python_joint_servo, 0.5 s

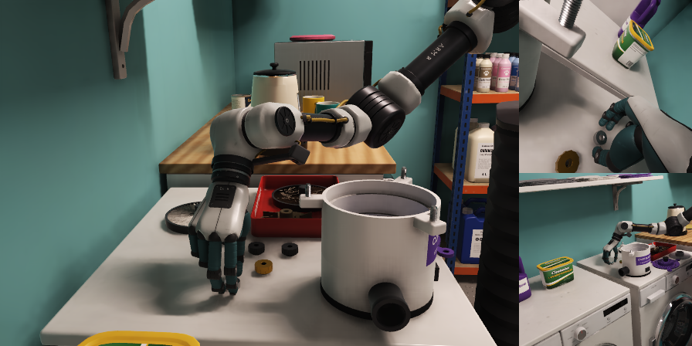R joints 32 37 66 48 -67 -28, 555 -496 18, 0 0 -100, 98 20 0, 34, tips 15 22 124, 24 71 126, 6 71 125, -10 40 66, -22 39 59. Torso joints 375. Base. Camera 1071 -185 354, -86 -43 -28, -44 90 -3
arm.servo_j([0.559, 0.641, 1.145, 0.840, -1.171, -0.495])
arm.gripper.move(0.034)
arm.move_thumb(0.015, 0.022, 0.124)
arm.move_index(0.024, 0.071, 0.126)
arm.move_middle(0.006, 0.071, 0.125)
arm.move_ring(-0.010, 0.040, 0.066)
arm.move_little(-0.022, 0.039, 0.059)
torso.move(0.375)
base.move(0.000, 0.000, 0.000)

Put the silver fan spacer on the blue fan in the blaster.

arm.servo_j([0.562, 0.639, 1.130, 0.842, -1.164, -0.504])
arm.gripper.move(0.016)
arm.move_thumb(0.015, 0.030, 0.124)
arm.move_index(0.024, 0.059, 0.126)
arm.move_middle(0.006, 0.061, 0.125)
arm.move_little(-0.021, 0.039, 0.059)
